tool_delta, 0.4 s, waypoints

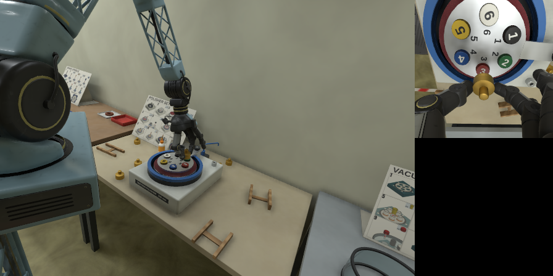R -36 433 787, 21 97 -8, 51 -4 86, 33, tips 0 -30 175, 30 95 176, 0 26 177, -30 95 176. Base. Camera 630, 5 41 91, 99 -13 0

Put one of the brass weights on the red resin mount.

R504499519500500500485t500518494i500500500m500472489r500500500 B500500500
